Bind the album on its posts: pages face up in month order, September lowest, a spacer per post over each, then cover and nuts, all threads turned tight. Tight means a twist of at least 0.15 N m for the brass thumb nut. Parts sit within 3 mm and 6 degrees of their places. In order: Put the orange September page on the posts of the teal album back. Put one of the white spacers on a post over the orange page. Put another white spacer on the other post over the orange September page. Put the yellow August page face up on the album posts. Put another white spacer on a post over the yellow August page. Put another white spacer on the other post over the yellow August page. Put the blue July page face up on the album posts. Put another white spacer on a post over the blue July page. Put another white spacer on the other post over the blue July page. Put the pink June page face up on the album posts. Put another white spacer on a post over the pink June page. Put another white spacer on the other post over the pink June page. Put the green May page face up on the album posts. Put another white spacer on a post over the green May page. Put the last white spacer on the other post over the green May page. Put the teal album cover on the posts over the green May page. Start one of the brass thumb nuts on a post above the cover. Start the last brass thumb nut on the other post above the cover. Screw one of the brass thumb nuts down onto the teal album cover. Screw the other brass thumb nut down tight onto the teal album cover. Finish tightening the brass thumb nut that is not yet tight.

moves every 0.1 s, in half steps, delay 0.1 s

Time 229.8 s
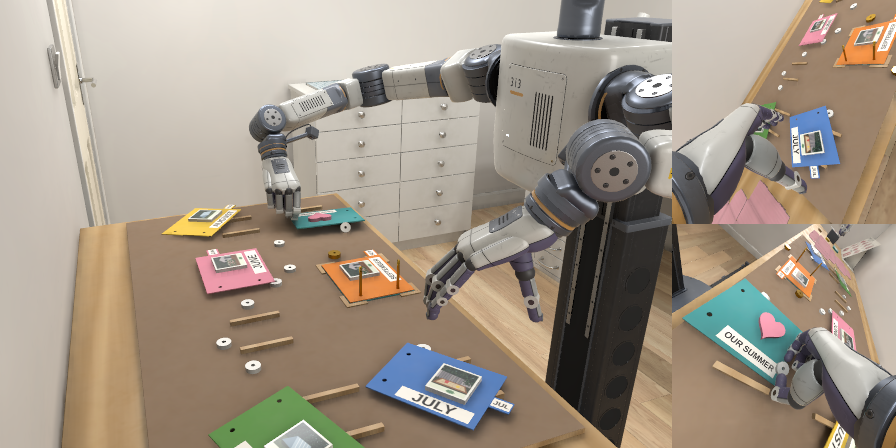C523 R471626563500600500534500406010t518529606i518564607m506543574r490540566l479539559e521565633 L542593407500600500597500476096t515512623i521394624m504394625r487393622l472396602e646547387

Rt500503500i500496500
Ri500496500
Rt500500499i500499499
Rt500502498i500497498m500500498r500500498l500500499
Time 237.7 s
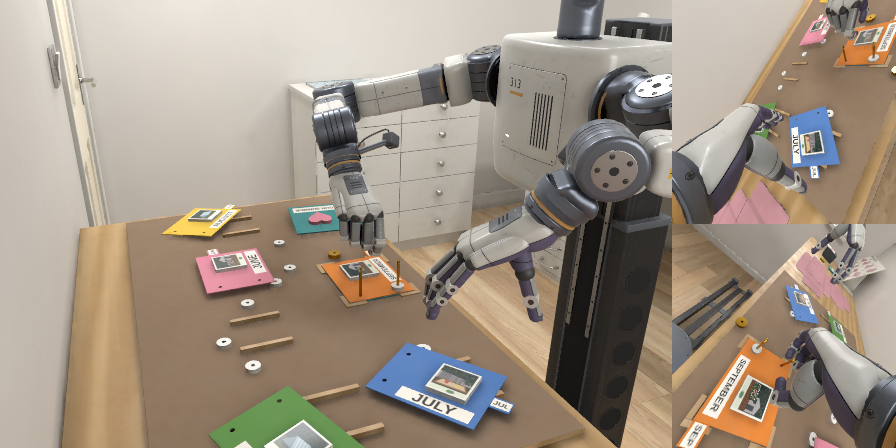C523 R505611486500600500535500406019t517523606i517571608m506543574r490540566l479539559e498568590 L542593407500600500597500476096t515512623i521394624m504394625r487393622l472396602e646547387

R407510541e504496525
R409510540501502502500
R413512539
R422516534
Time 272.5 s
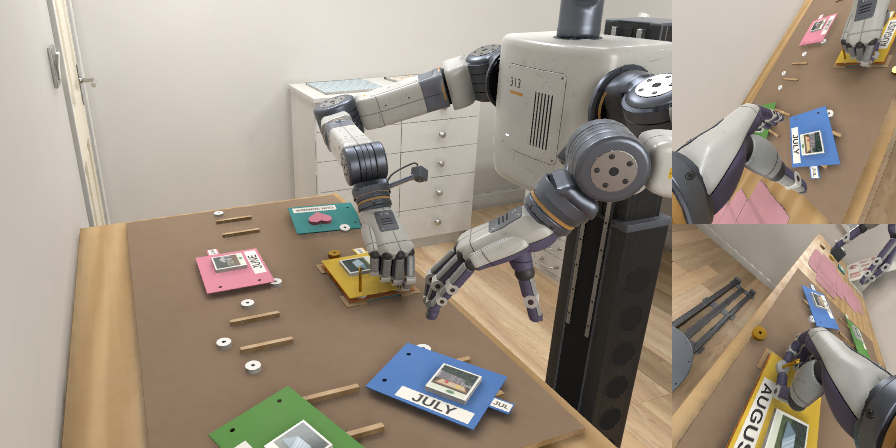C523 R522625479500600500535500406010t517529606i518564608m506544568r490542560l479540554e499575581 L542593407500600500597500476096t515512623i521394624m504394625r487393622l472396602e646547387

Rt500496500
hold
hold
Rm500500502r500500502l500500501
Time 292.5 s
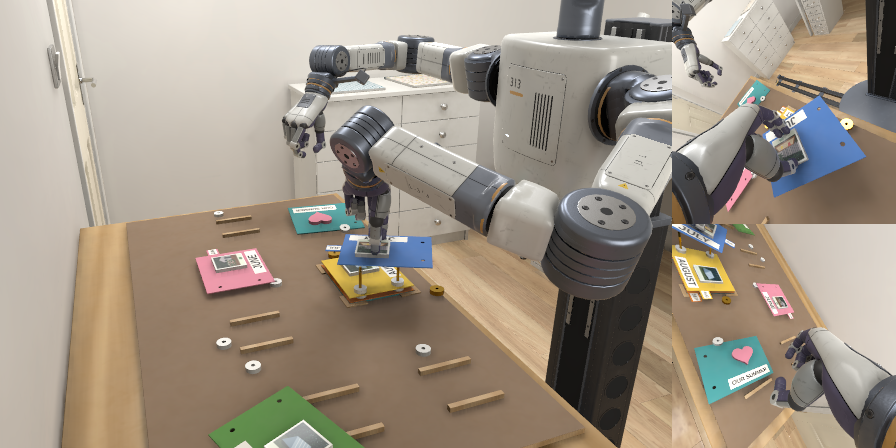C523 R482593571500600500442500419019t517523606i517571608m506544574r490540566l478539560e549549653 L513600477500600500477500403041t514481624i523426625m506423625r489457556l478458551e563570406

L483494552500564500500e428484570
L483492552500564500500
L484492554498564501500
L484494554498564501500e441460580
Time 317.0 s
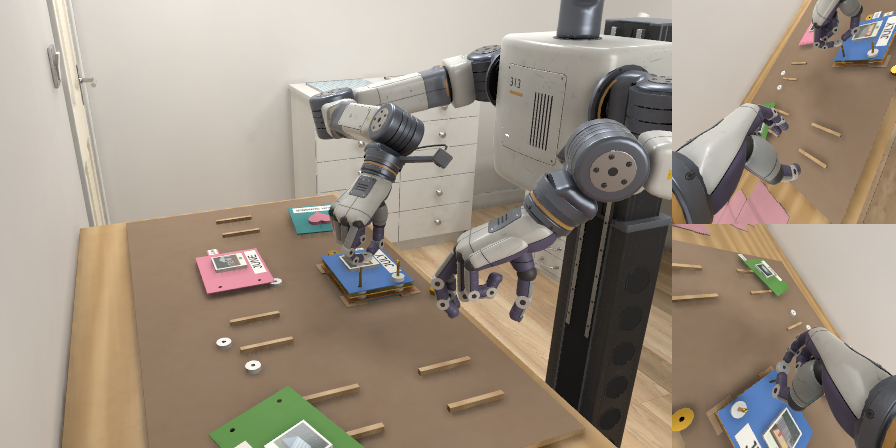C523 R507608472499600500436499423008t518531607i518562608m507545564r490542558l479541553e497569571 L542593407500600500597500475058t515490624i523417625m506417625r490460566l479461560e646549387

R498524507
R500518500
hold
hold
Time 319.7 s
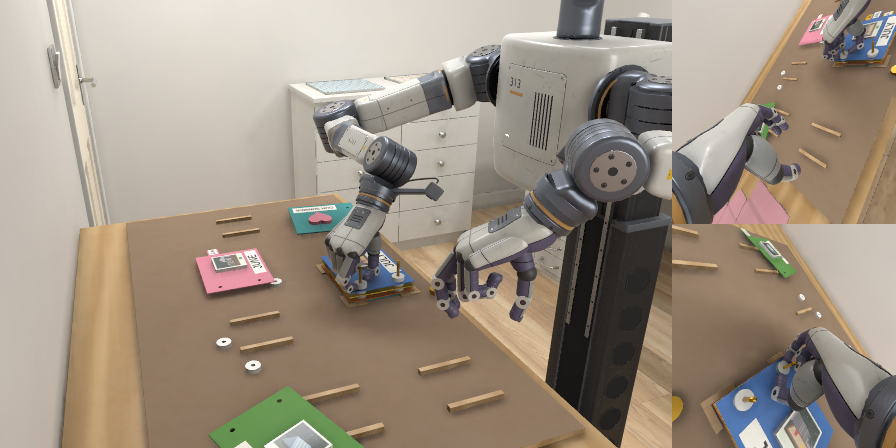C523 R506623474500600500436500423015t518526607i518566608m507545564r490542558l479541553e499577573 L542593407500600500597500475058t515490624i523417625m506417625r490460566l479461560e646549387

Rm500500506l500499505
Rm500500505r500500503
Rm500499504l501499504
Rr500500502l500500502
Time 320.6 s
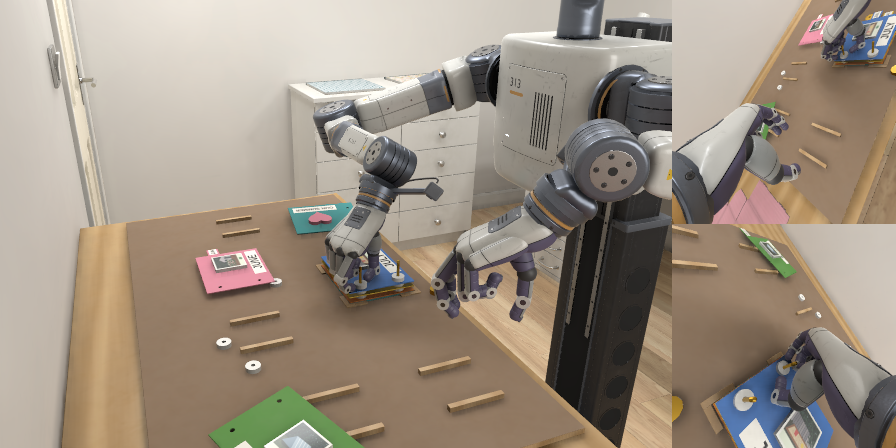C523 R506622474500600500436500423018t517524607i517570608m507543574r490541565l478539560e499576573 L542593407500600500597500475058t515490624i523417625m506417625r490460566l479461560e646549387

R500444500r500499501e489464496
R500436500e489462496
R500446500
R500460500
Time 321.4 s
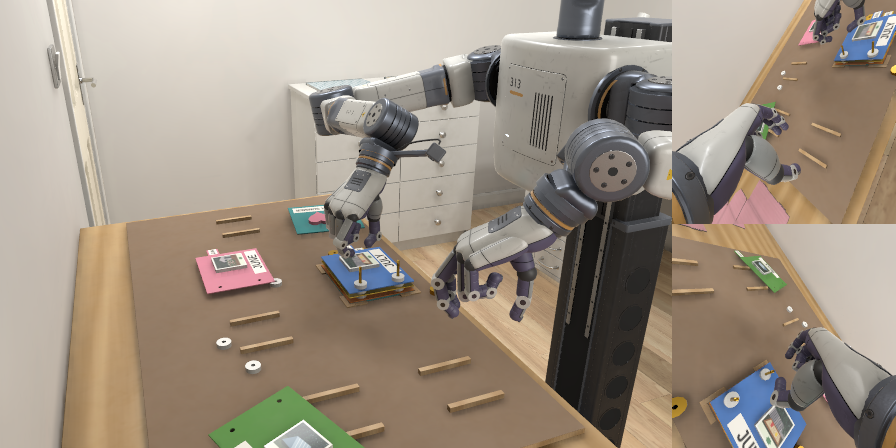C523 R506607474499600500436500423019t517523607i517571608m507543574r490540566l478539560e497568572 L542593407500600500597500475058t515490624i523417625m506417625r490460566l479461560e646549387

Rt500499501i500501502m500500501
Rt501494508i500508510m499501512
Rt502482516i501521516m498511532
Rt499472515i503529513m499539546
Rt500473508i506524506m501559537
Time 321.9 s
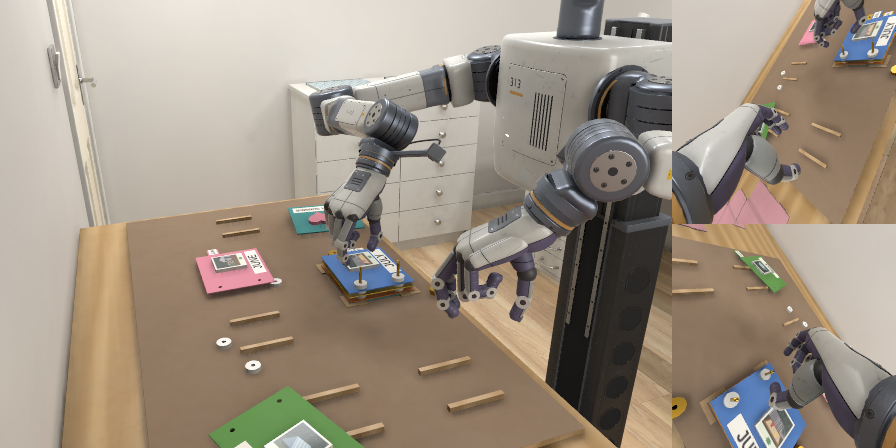C523 R506607474499600500436500423067t517500624i519598625m504566617r490540566l478539560e497568572 L542593407500600500597500475058t515490624i523417625m506417625r490460566l479461560e646549387

Rt498482501i506512500m502545518
Rt498493499i504504499m501525502
Rt498497499m500511499
hold
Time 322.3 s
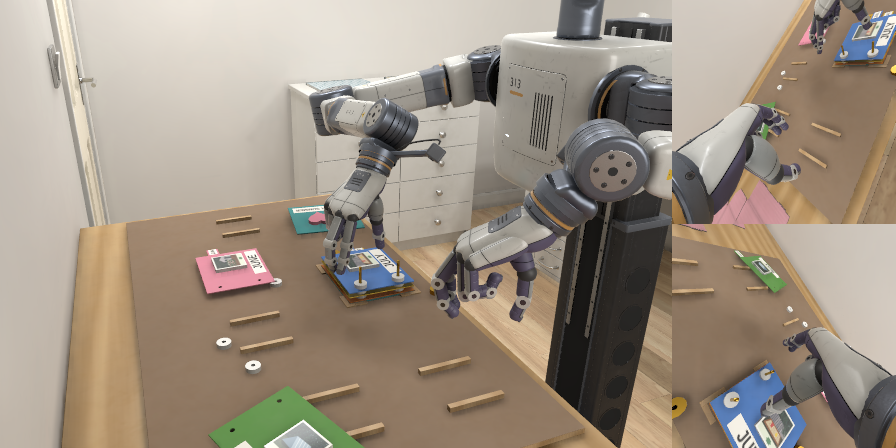C523 R506607474499600500436500423096t515488623i523603625m506605625r490540566l478539560e497568572 L542593407500600500597500475058t515490624i523417625m506417625r490460566l479461560e646549387

hold
R476500512499506498500t500511501i500489500m500488500
R449500523499514498500
R421500535500520500500t500515501i500490500m500488500
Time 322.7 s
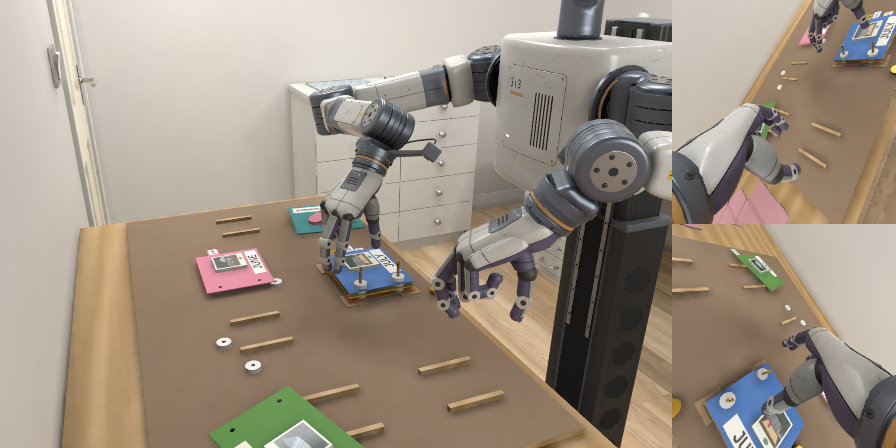C523 R500607477500600499431500428081t515498624i523592626m506595625r490540566l478539560e497568575 L542593407500600500597500475058t515490624i523417625m506417625r490460566l479461560e646549387

R406500542500524500500t500513500i500491499m500488500
R394498546500526500500t500504500i500499500m500498500
R395498545500526500500t500507500i500496500m500496500r500500497l501501498e502488537
R395500545501526502500t500502500i500499500m500499500r500500501l501500500e501486530
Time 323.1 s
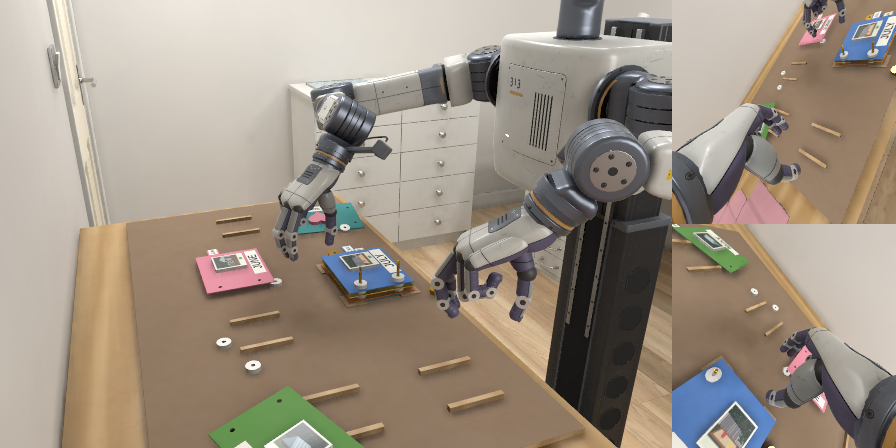C523 R481606485500600499420500440068t515506624i523588626m506589625r490540565l479539559e497566584 L542593407500600500597500475058t515490624i523417625m506417625r490460566l479461560e646549387

R395500548503528500500t500506500i500496500m500496500r500500499l500500499e500486523
R397500547500526500500t500501500i500497500m500496500r500500501l500500501
R398500546500526500500t500503500i500498500m500498500
R407506541501524502500t500499500i501500500r500500501
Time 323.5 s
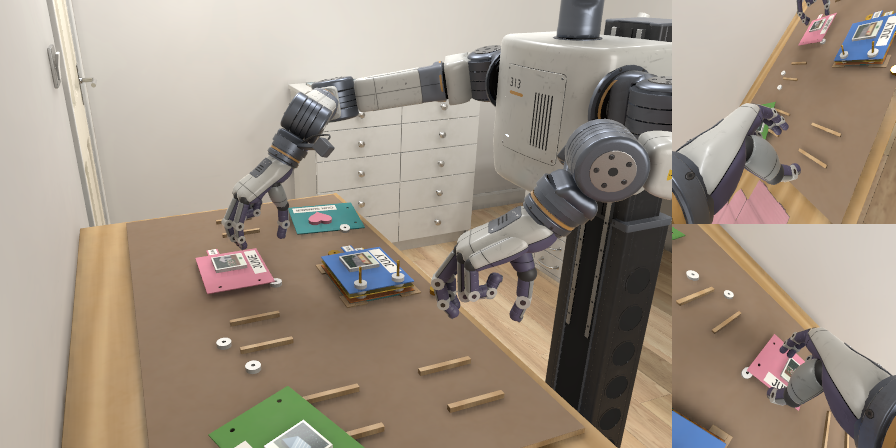C523 R456607496501600500409501459059t515511624i523584625m506585625r490540566l479539559e497565588 L542593407500600500597500475058t515490624i523417625m506417625r490460566l479461560e646549387

R422512534501520502500i500499500m500499500
R452522520500512500500
R479526509500506500500
R494518502
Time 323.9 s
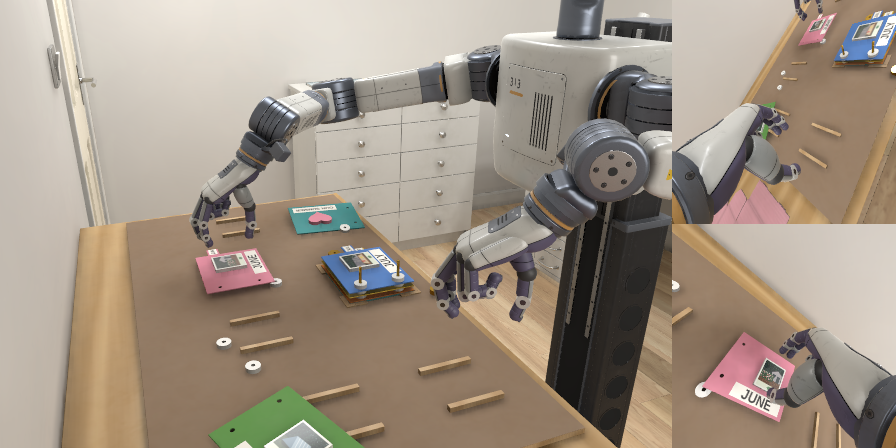C523 R447611500501600501406501466059t515510624i523584625m506584625r490540566l479539560e497566587 L542593407500600500597500475058t515490624i523417625m506417625r490460566l479461560e646549387

hold
hold
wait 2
R500518500500500503500
R503534500
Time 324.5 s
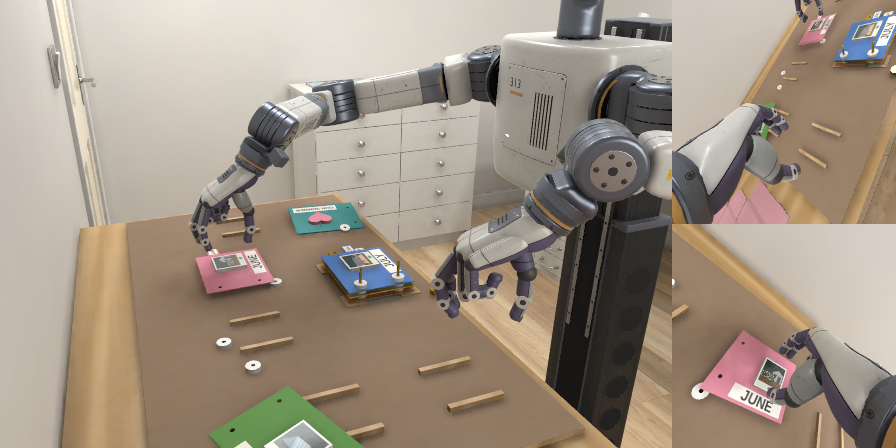C523 R447611500501600501406501466059t515510624i523584626m506584625r490540566l479539560e498567587 L542593407500600500597500475058t515490624i523417625m506417625r490460566l479461560e646549387

R503540500
R500532500
R500526500e501504502
R500518500
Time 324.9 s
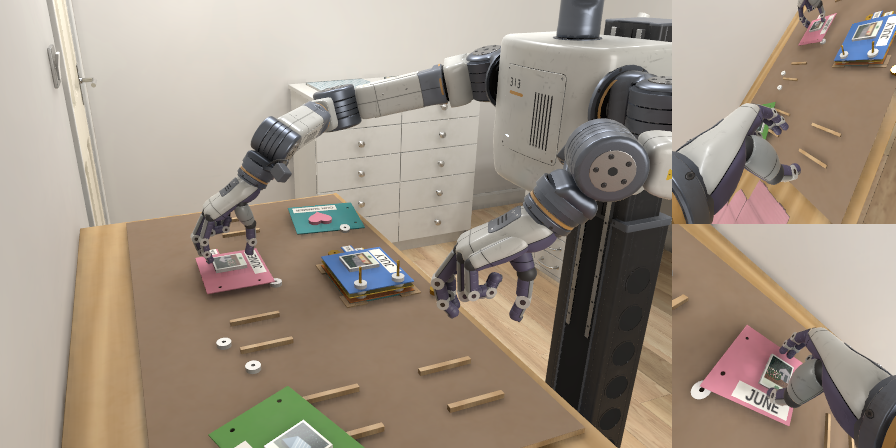C523 R447619500500600501406500466059t515510624i523584626m506584625r490540566l479539560e498570588 L542593407500600500597500475058t515490624i523417625m506417625r490460566l479461560e646549387

hold
hold
R500500500t500505500i500495500m500495500
hold
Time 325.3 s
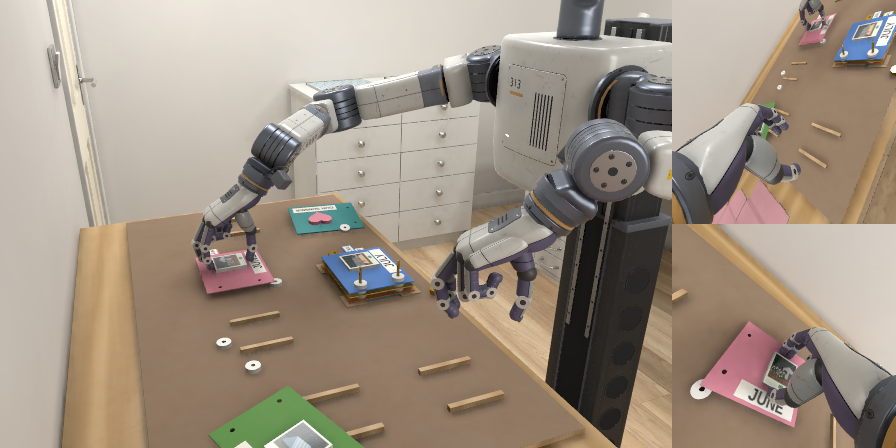C523 R447621500500600500406500466059t515510624i523583626m506584625r490540566l479539560e498570588 L542593407500600500597500475058t515490624i523417625m506417625r490460566l479461560e646549387

Ri500495500m500495500
Rt500499500i501500500m500495500
Rt500502500i500499500m500499500
Rt500508499i500497499m500498499r500500498l500500499
Rt500509499r500500497l500500497
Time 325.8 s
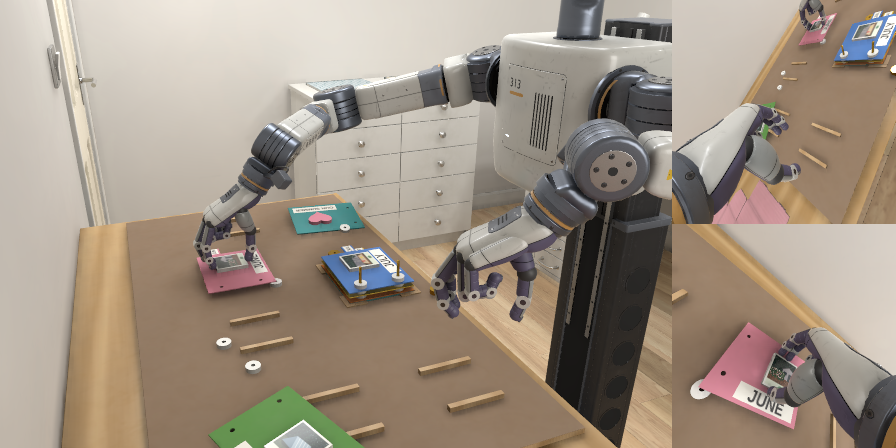C523 R447620500500600500406500466051t515513624i524579625m506579625r490540566l479539559e498570588 L542593407500600500597500475058t515490624i523417625m506417625r490460566l479461560e646549387

Rt500508499i500496499m500497499
Rt500507500i500496500m500496500r500500497l501500497
Rt500506500i500496500m500496500r500501498
Rt500507499i500496500m500495499r500501498l500501498
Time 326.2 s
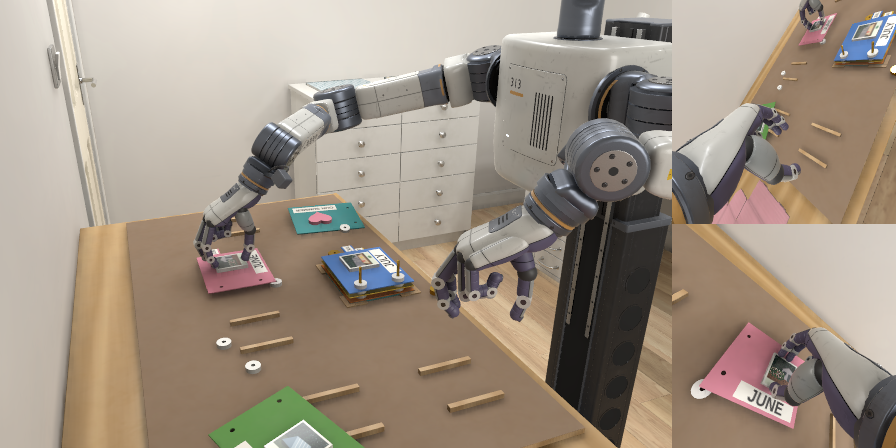C523 R447620500499600500406500466042t515519624i524574625m506576625r490541562l479539556e498570588 L542593407500600500597500475058t515490624i523417625m506417625r490460566l479461560e646549387

R500502500t500508499r500501498
R500490500t501509499i499496500m500494499r500501498l500501498
R503478500t501511499r500501498l500501498
R520466499t501512498m500493499r500501498l500501498
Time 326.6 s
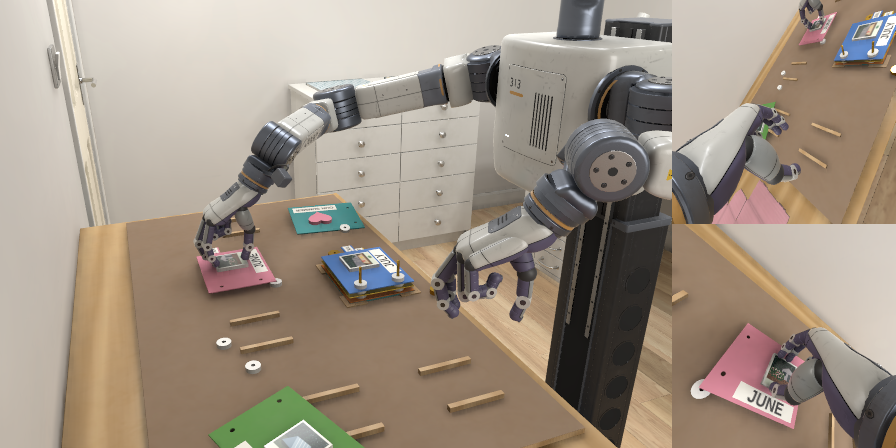C523 R447618500500600500406500466041t515519624i523574625m506576625r490542559l478541554e498569588 L542593407500600500597500475058t515490624i523417625m506417625r490460566l479461560e646549387

R544462501t501513497i500495499m500493498r500501498
R571462499
R591464499r499501498l500500499
R604466499e500486513
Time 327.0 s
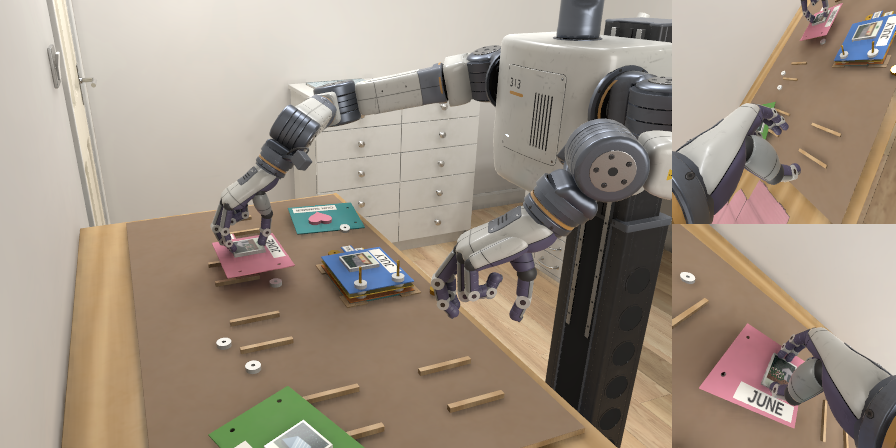C523 R461610500499600500406499466041t515519624i524574625m506576625r490543557l478541552e498567591 L542593407500600500597500475058t515490624i523417625m506417625r490460566l479461560e646549387

R605466500
R605468500
R605468500500500497500
R604468499
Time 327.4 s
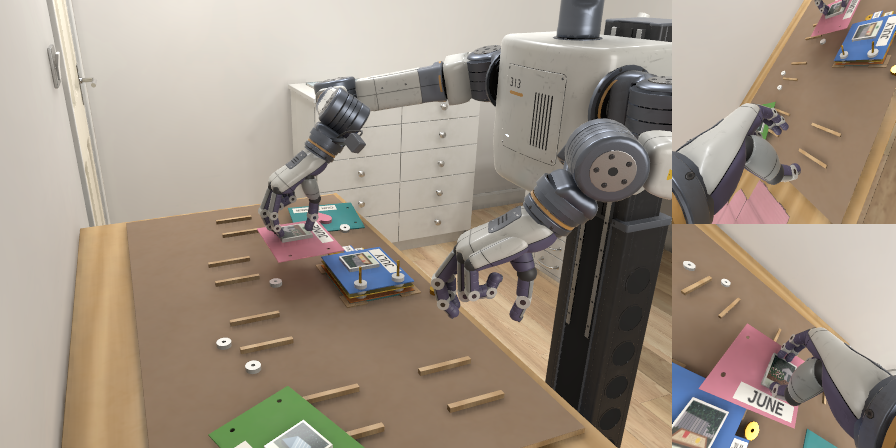C523 R483603500499600500406499466041t515519624i524574625m506576625r489543556l478541552e498566592 L542593407500600500597500475058t515490624i523417625m506417625r490460566l479461560e646549387

R601472498e493490475
R591482499e493492469
R576492498e495500471
R547508498e498508478
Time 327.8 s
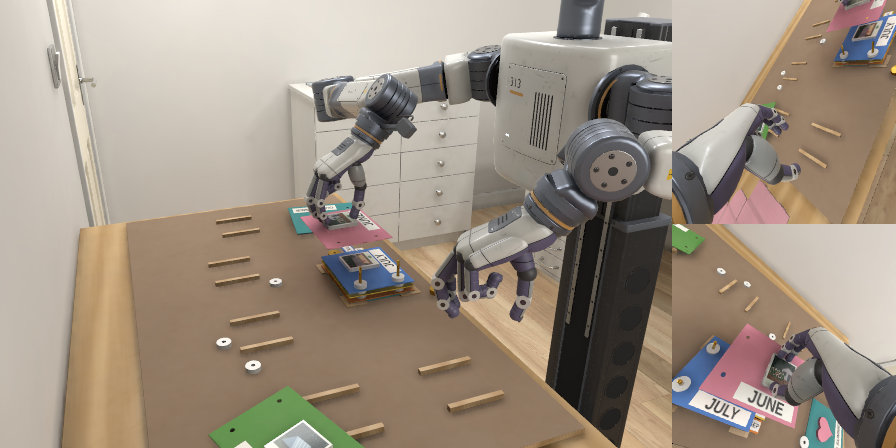C523 R504599500500600500406499466041t515519624i524574625m506576625r489543556l478541552e497565586 L542593407500600500597500475058t515490624i523417625m506417625r490460566l479461560e646549387

R520518499
R506516501
hold
hold
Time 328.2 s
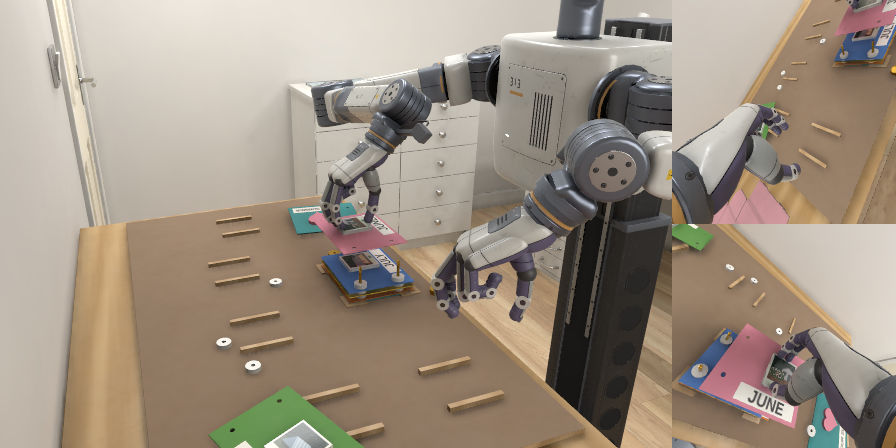C523 R505602500500600500406500466041t515519624i524574625m506576625r489543556l478541552e497566585 L542593407500600500597500475058t515490624i523417625m506417625r490460566l479461560e646549387

hold
hold
R506502482497500500500
R513504464497502500500
R514512463497502500500
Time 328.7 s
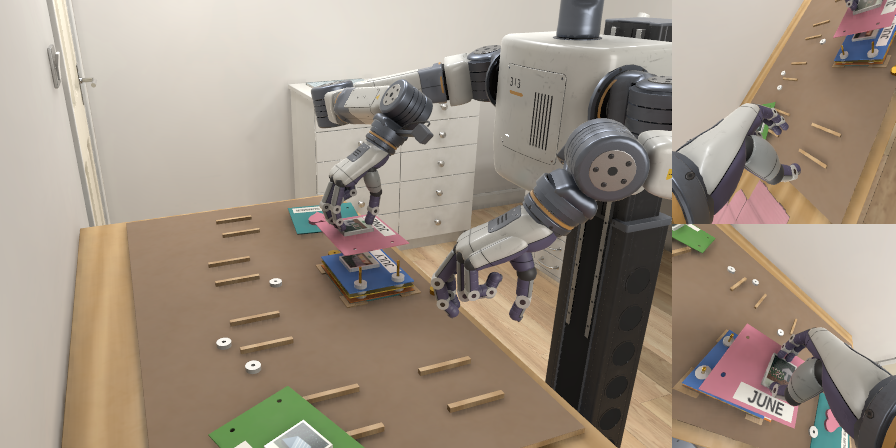C523 R507602495500600499406500467041t515519624i524574625m506576625r489543556l478541552e497567581 L542593407500600500597500475058t515490624i523417625m506417625r490460566l479461560e646549387

R512518473
R506518488
R500516497
R500508500498500501500
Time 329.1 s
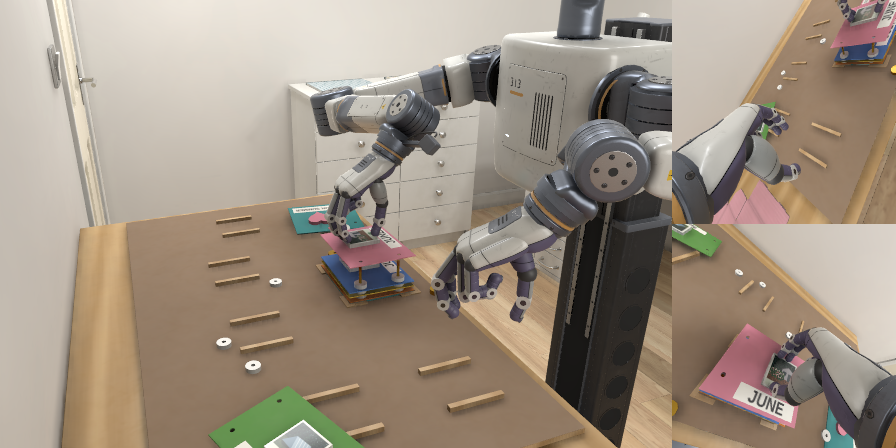C523 R508606493500600498406500467041t515519624i524574625m506576625r489543556l478541552e497570578 L542593407500600500597500475058t515490624i523417625m506417625r490460566l479461560e646549387

hold
R500500500
hold
hold
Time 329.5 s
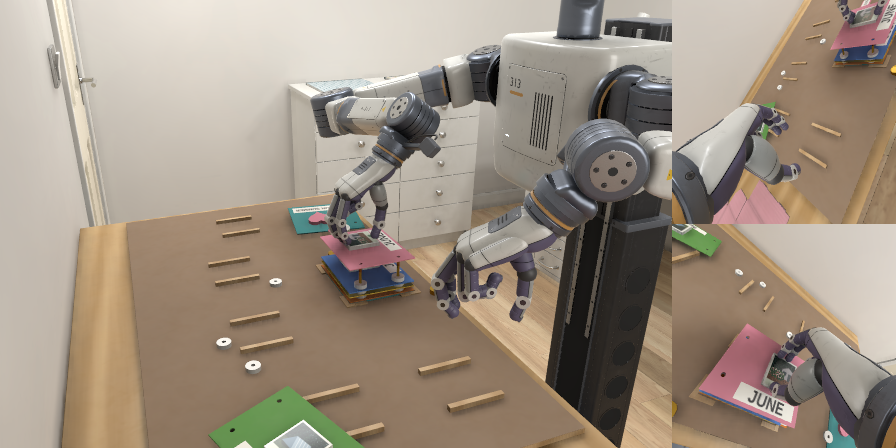C523 R507606493500600498406499467041t515519624i524574625m506576625r489543556l478541552e497570578 L542593407500600500597500475058t515490624i523417625m506417625r490460566l479461560e646549387

hold
R501500502502502499500
hold
hold
hold
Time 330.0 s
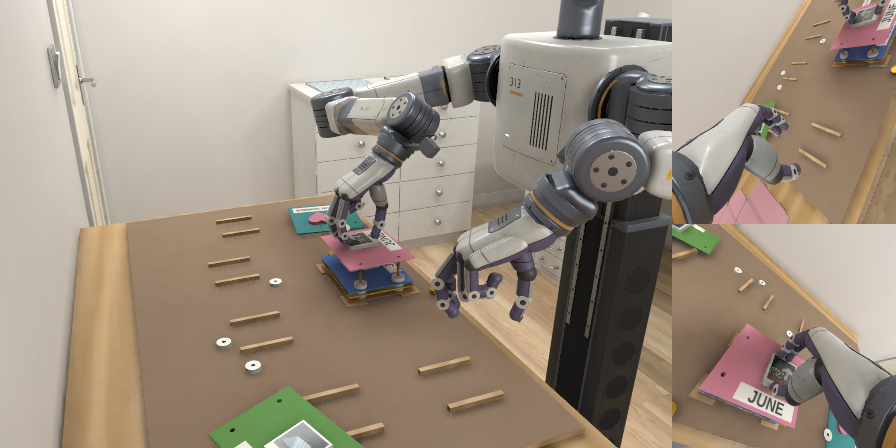C523 R508606493500600498405500468041t515519624i524574625m506576625r489543556l478541552e497570577 L542593407500600500597500475058t515490624i523417625m506417625r490460566l479461560e646549387

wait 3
R500502500
R500506500
R500508500
R500506500
R500506500
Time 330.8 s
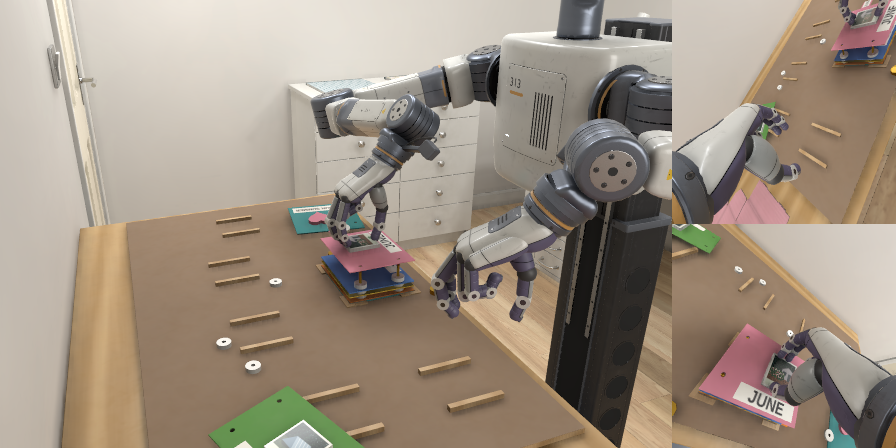C523 R508608493500600498405500468041t515519624i524574625m506576625r489543556l478541552e497571578 L542593407500600500597500475058t515490624i523417625m506417625r490460566l479461560e646549387

hold
R500502500
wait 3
R500500500
hold
hold
R500510500
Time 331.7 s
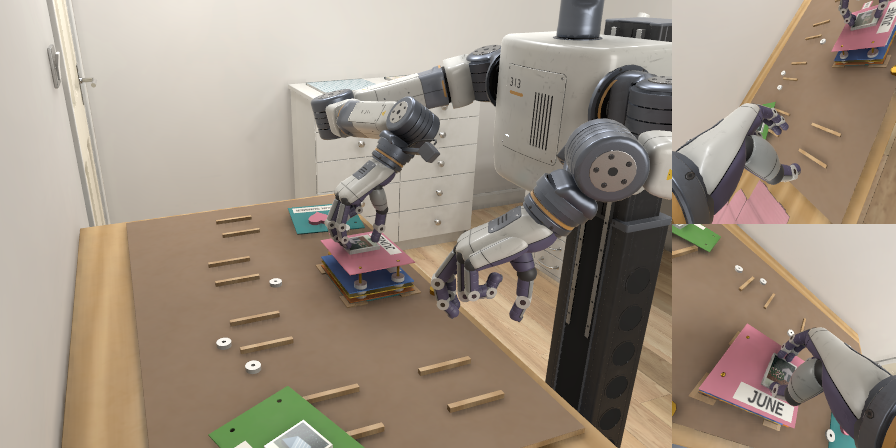C523 R508608493500600498405500468041t515519624i524574625m506576625r489543556l478541552e498571578 L542593407500600500597500475058t515490624i523417625m506417625r490460566l479461560e646549387

R500520500
R500526500
R500524500e501506504
R500520500
